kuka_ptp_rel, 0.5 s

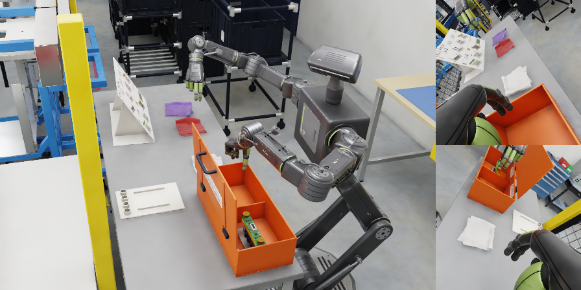R joints 88 69 -62 71 116 -102 -65, 452 -427 251, 0 -1 -100, 24 97 -1, 62, tips 15 9 125, 24 85 125, 6 85 125, -10 40 66, -21 39 60. L joints 103 46 -90 116 109 -57 -10, 392 54 210, 0 -1 -100, -19 98 -1, 62, tips 15 -8 124, 24 -85 126, 6 -85 125, -10 -40 66, -21 -39 59. Torso joints 417. Base. Camera 845 1463 1257, -21 -81 -55, -97 23 3

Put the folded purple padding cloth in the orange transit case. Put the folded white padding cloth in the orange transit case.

R: PTP_REL {A1 0.08, A2 0.11, A3 0.04, A4 0.58, A5 0.03, A6 0.11, A7 0.45}
R: GRIP(61.8)
L: PTP_REL {A1 -0.02, A2 0.43, A3 0.07, A4 0.27, A5 0.10, A6 0.01, A7 -0.18}
L: GRIP(62.1)
SET_base({forward 39.2, left -123.8, turn_left -0.15})
